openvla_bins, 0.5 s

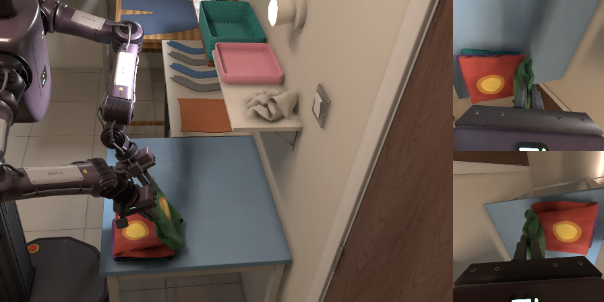R -209 187 1358, 40 52 76, -91 32 27, 7. L -226 111 1449, 45 76 47, 88 -47 -9, 8. Base. Camera 1203, 9 -77 -63

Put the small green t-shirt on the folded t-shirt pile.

100 146 138 128 137 120 14 100 145 138 130 134 117 14 128 128 128
